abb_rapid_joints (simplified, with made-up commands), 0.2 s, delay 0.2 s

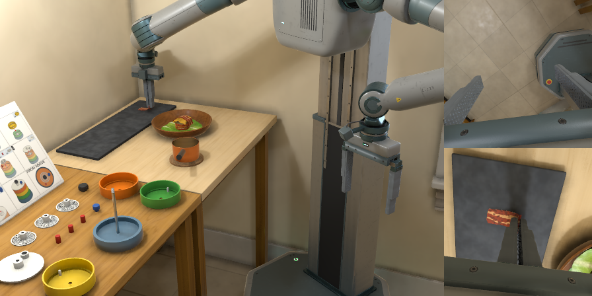R joints 57 36 124 73 -67 -71 31, 202 -803 42, 0 0 -100, -47 88 0, 3. L joints 1 84 -45 141 50 -69 62, 266 404 153, 0 0 -100, 0 -100 0, 128. Torso joints 902. Base. Camera 1279 1197 877, -53 -74 -42, -80 59 -3
T_ROB_R: MoveAbsJ [56.5,36.3,123.8,72.5,-67.2,-71.5,31.2], v10, fine, tool0;
T_ROB_R: g_MoveTo 3.3;
T_ROB_L: MoveAbsJ [1.0,84.0,-45.1,141.3,49.6,-69.4,61.5], v10, fine, tool0;
T_ROB_L: g_MoveTo 128.0;
Set_torso [902.0];
Set_base [0.0,0.0,0.0];

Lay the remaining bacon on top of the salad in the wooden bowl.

T_ROB_R: MoveAbsJ [67.5,30.2,115.4,93.6,-69.2,-78.5,21.7], v500, fine, tool0;
T_ROB_R: g_MoveTo 6.2;
Set_base [0.0,-0.1,0.0];
